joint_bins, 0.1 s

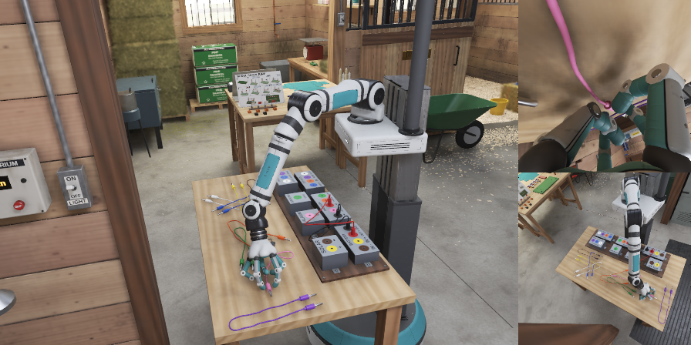R joints -38 79 68 -117 -34 62, 511 511 -6, -12 54 -84, -17 82 55, 49, tips 0 28 100, 26 -8 108, 20 28 147, -20 28 146, -26 -8 108. Torso joints 882. Base. Camera 522 1545 891, 0 -91 -42, -100 3 -5

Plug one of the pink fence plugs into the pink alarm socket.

128 128 128 128 128 128 73 128 128 128 128 128 128 126 125 129 130 125 129 128 128 128 128 128 128 128
